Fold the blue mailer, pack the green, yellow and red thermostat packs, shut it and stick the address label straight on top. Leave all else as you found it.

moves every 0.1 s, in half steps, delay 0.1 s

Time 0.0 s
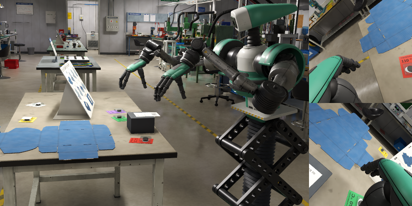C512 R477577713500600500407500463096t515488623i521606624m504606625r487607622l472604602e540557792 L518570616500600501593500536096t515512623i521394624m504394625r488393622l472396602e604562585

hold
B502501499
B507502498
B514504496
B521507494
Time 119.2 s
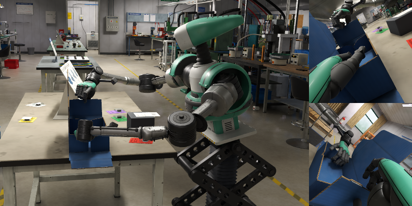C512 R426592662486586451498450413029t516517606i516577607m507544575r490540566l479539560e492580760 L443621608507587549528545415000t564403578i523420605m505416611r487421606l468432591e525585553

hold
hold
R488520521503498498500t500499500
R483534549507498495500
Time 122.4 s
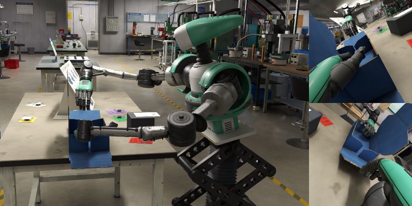C512 R421605706503599484508483402075t515503624i521593626m504594625r488594621l472596607e491574761 L443621608507587549528545415000t563404579i523420605m505416611r487421606l468432591e524585553

R505524462468500496500t500505500i500496500m500495500r500495500 Lt502502501
R507508451469500497500t500502500i500496500m501500500r500497500
R509496443473496497500t500505500i500499500m501501500e503516493
R508482435480492497500t500509500i500496500m501500500e491508487
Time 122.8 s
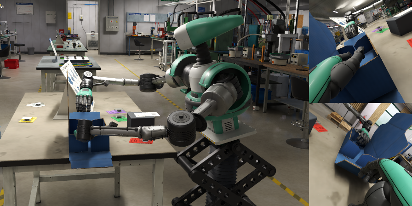C512 R422610699504593463508463408058t515510624i521585626m504581625r488585622l473586609e493580761 L443621608507587549528545415000t561403578i523420605m505416611r487421606l468432591e524585553

R508474431486490498500t500499500i500499500m500503501 Lt503502502
R508476428490486497500t500497500 Lt504502502
R508482424492484499500 Lt504503502
R508488424492488499500m500502500 Lt503503502
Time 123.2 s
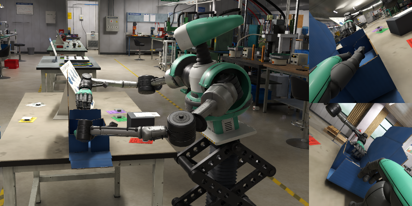C512 R425604685509587452513451414055t515513625i521582626m504583626r488583621l473586609e490582757 L443621608507587549528545415000t563403578i523420605m505416611r487421606l468432591e524585553

R509488423493492497500
R510492424494496499500m500501500
R512498423497498500500i500501500m500499500e488506476 Lt503502501
R512506423502500499500i500501500e489502478
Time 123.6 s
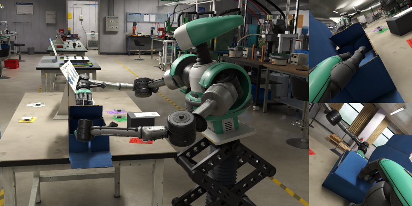C512 R428601670513584448518446418057t515511624i521582626m504584626r488583621l473586609e486585750 L443621608507587549528545415000t564404579i523420605m505416611r487421606l468432591e524585553

R513512425507502503500
R509524440511506512500m500499500
R503532456513510522500
R497534478509514530500m500502500
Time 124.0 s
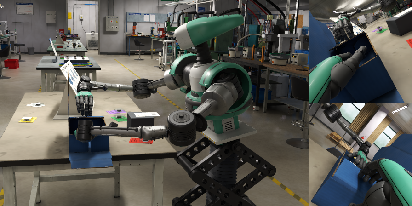C512 R431603655509586451519450416057t515511624i521583626m504582625r488583621l473586609e485585746 L443621608507587549528545415000t566404579i523420605m505416611r487421606l468432591e524585554

R493530490503516532500 Lt501501501
R492528499499518533500i500499500 Lt500501501
R490530502497518534500
R488528504495516535500m500499500 L502532499t500502501
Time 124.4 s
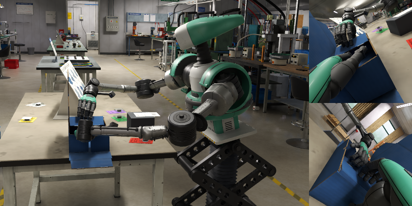C512 R430608653484587454520457412058t515511624i521585625m504584625r488583621l473586609e489587752 L443621608507587549528545415000t566404579i523420605m505416611r487421606l468432591e525585554

R485526503495516535500i499497500e529502531 L500526500502500496500t501502501
R486524505496516532500i499496500 L498518501
R489522505496516532500 L498512501502500499500
R491520504496514529500 L500506500503500500500
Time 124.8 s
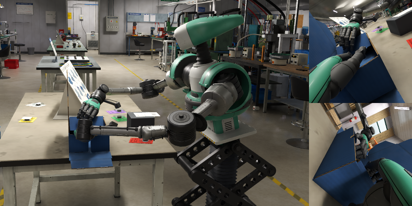C512 R428612653458578454520458411058t515511624i521585625m504583625r488583621l473586609e495588759 L443621608507587548528544415000t565405579i523420605m505416611r487421606l468432591e524584553

R492516503496512525500i500496500 L500502500
R494510502499506516500 L498502501
R497504502i500496500 Lt500500501
hold
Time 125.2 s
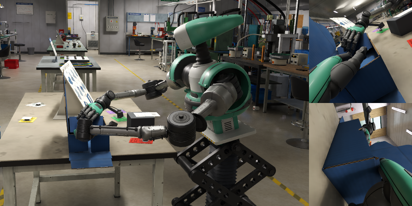C512 R426614654441568456520459411057t515511624i521583625m504583625r488583621l473586609e499589762 L442620607507587549528545415000t566406579i523420605m505416611r487421606l468432591e525584553

hold
Rt502515500i500489500m500490501r499489500l498496500 Lt499499500
Rt502522501m499491502r497490501 Lt498499500
Rt503529496m500485496r498484497l499496500
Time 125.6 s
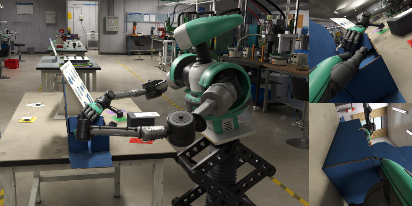C512 R426614654441568456521460411053t515514625i521581626m504581625r488581622l472584610e499589762 L442620608507587549528546415000t566405580i523420605m505416611r487421606l468432591e525585553

Rt504529493m501485495r500485496l501495500
Rt504533489m501485494r502485495l501495500
Rt503532489i500497500m501486494r502486495
Rt503532489m501486494r502486495
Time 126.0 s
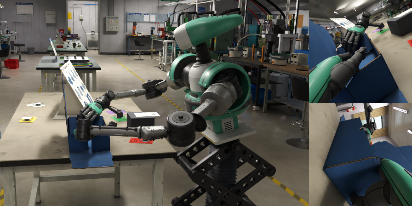C512 R425615654441568457520461410027t517529625i521572625m504569624r486568620l472578610e499588762 L442620608507587549528546415000t564404580i523420605m505416611r487421606l468432591e525585553

R502500496496500501500t502533488
hold
hold
hold
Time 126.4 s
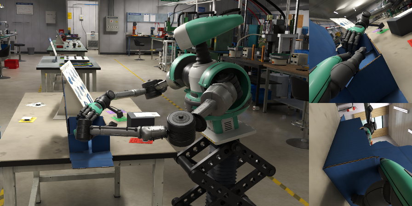C512 R425615654441569457520461410024t516530625i521570626m505568624r486568620l472577610e499588762 L442620608507587549528546415000t564404580i523420605m505416611r487421606l468432591e525585553

R502504499
R502508499
R500514497
R502520496
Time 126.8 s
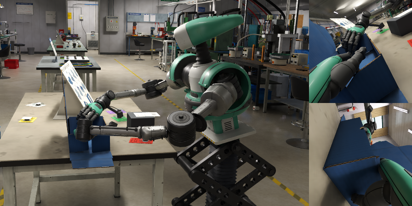C512 R425615654441569457520461410024t516531625i521570626m505568624r486568620l472577610e499588762 L442620608507587549528546415000t564404580i523420605m505416611r487421606l468432591e525585553

R502526496 L500504500
R500530497
R502534496
R501538494
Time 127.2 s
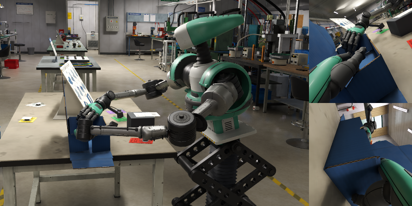C512 R425615654441569457519460410023t515531625i521570626m505568623r486568620l472577610e499589762 L443620608507587549528546415000t564404580i523420605m505416611r487421606l468432591e525585554

R503538493
R503538490
R502538489 L496504501
R502538486
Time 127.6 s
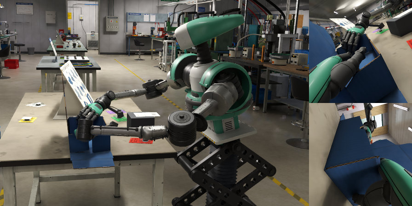C512 R426615655442570458518460410021t514532625i521570626m505565623r486567620l472576610e499588761 L443620608507587549528546415000t564404580i523420605m505416611r487421606l468432591e525585554

hold
Rm500492496
R502534489m500491495
Rm500490494
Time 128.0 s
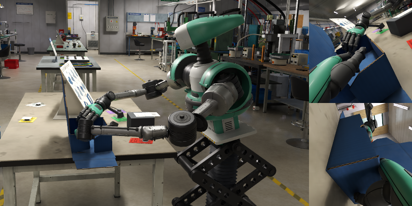C512 R426616654443570458518460410015t512535624i521570626m506560620r487565620l472576610e499589761 L443620608507587549528546415000t564404580i523420605m505416611r487421606l468432591e525585554

hold
R502532489
hold
R502534489t504517494m500493496r501493498
R502536489
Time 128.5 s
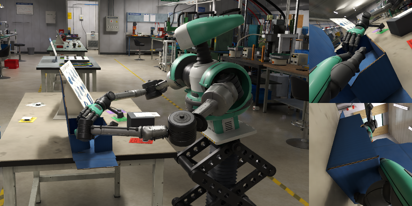C512 R426616654443570458518460410015t512535624i521570626m506559620r487565620l472576610e499589761 L443620608507587549528546415000t564404580i523420605m505416611r487421606l468432591e525585553

R502538489
R502540489
hold
Rt503511497
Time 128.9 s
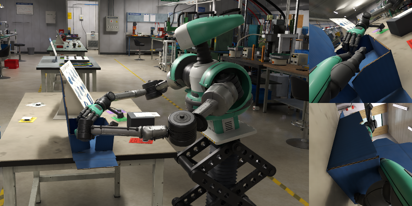C512 R426617654443570457518460410015t511535624i521570626m507559620r487565620l472576610e499589761 L443620608507587549528546415000t564404580i523420605m505416611r487421606l468432591e525585553

hold
hold
Rt502502500i500498500m499495497r500497501
Ri501495499r500495498
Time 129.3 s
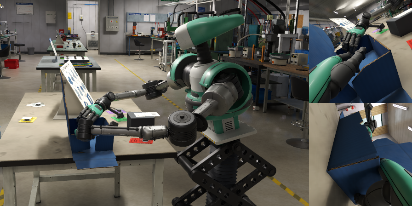C512 R426617654443570457518459410015t511534624i521570626m507558620r487565620l472576610e499589761 L443620608507587549528546415000t564404580i523420605m505416611r487421606l468432591e525585553

Rt502502500i501495499r500495498
Ri501495499
Ri501495499r500496499
Ri500495499
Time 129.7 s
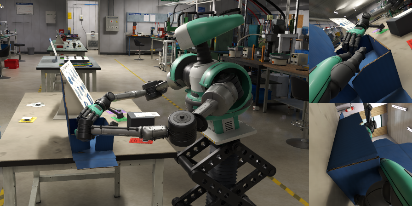C512 R426617653443570456518459411015t510531625i522565625m506557619r486564620l472576610e499590761 L443620608507587549528546415000t564404580i523420605m505416611r487421606l468432591e525585553

Ri500495499
Rt502504499i499495498
Rt502503499i499495498
hold
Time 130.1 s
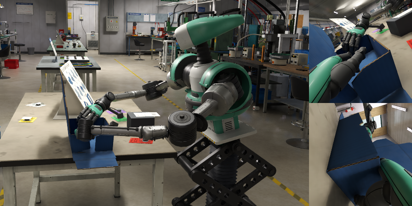C512 R426617653444570456519459411012t510531625i522558623m506557619r486563620l472576610e499590760 L443620608507587549528546415000t564404580i523420605m505416611r487421606l468432591e525585553

hold
R501532494501498509500t502503500i500497499m500497499r500497499 L496472498e499484491
R501526494501496509500t501501500i500499500m500499500r500499500 L497438495501500502500e502472482
R501518494501494509500t500499500i500502500m500501500r500501500 L500412476499498508500e515464470
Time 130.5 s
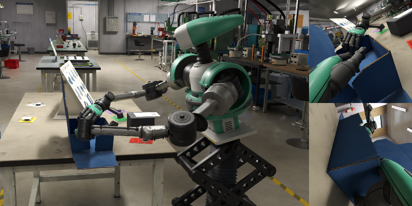C512 R426617653444570456519459411011t510530624i521555622m506556619r486563620l472576610e499590760 L443618608507587549528545415000t564404580i523420605m505416611r487421606l468432591e525584553

R501510494500494507500t500499500i500504501m500502500r500502500l500502500 L508408455498494514500e532466463
R501496494502494506500t500499500i500504501m500503500r500503500l500503500 L513420442497492520500e543470460
R502480496504494502500t500498500i500504501r500503500l500503500 L514442444497492520500
R500462497511492492500t501493500i500507501m500507502r500506501l501505500 L510472461498496511500
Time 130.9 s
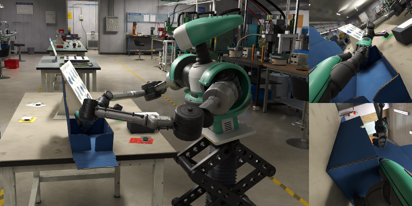C512 R426616653446571454523461411015t510528625i521557622m506558619r486565620l471578610e498590760 L444600600496588547527546416000t564404580i523420605m505416611r487421606l468432591e531577545

R500450503518490480500t503488499i500515502m500516504r500512501l501511499
R499446506522490475500t504487500i500518502m499519505r501514501l501512499 L500502500500500500500
R499448506523490474500t504491500i500514502m498515504r501508501l500507499
R501452504523490474500i500508501m498507502r501504500l501501500
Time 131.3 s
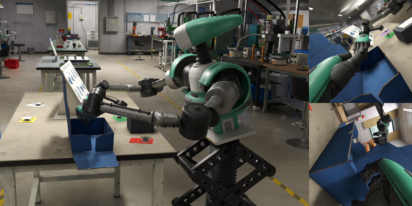C512 R427607653458581460525468409040t512517624i522572624m506573623r486576621l472589609e492585757 L445596595491588546526547416000t564404580i523420605m505416611r487421606l468432591e534575543

R502456503524492471500l501498501
R504466499527496472500l501497501
R507476495530498477500r500501500l500499500
R510486483531498481500l500497500
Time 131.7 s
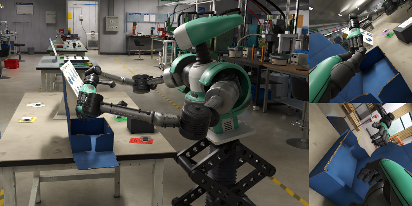C512 R428599654477594474526480405052t515513625i522579625m504580625r487580621l473589609e484578749 L445597595491588546526547416000t564404580i523420605m505416611r487421606l468432591e534575543

R516494467532498483500l500495500
R521508446527500483500l499497500
R522524433523502484500l500497500e471486430
R519556443514500488500e483506448
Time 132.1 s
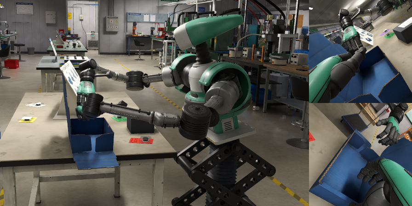C512 R432597649490599495525497403052t515513625i522579625m504580625r487581621l472584609e476573737 L445597595491588546526547416000t564404580i523420605m505416611r487421606l468432591e534575543

R514580461504500492500e498526472
R507586483
R504572495
R501552502
